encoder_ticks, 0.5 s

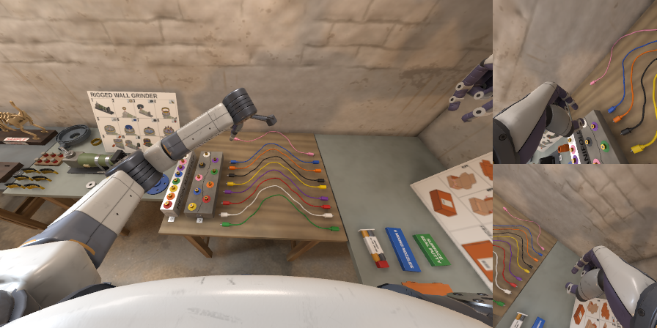R joints 11 91 29 114 91 -93 26, 419 -440 463, -1 -1 -100, 100 -3 -1, 11, tips 15 28 124, 15 65 125, 6 43 74, -10 40 66, -21 39 60. L joints 63 13 -60 93 20 -103 46, 614 56 225, 3 29 -96, -100 4 -1, 11, tips 15 -28 125, 15 -65 126, 6 -43 75, -10 -40 66, -21 -39 59. Torso joints 811. Base. Head 0 52. Camera 125 1 656, 62 0 -78, 0 -100 0
2170,3083,2377,3345,3080,988,2342,11,15,28,124,15,65,125,6,43,74,-10,40,66,-21,39,60,2760,2200,1361,3104,2277,872,2569,11,15,-28,125,15,-65,126,6,-43,75,-10,-40,66,-21,-39,59,811,0,0,2048,2048,2635

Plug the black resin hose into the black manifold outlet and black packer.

2312,2926,2085,3369,2826,985,2378,11,15,28,124,15,66,125,6,43,73,-10,40,65,-21,39,60,2762,2202,1361,3105,2280,872,2569,11,15,-28,125,15,-65,126,6,-44,75,-11,-40,66,-21,-39,59,810,0,0,2048,2047,2635
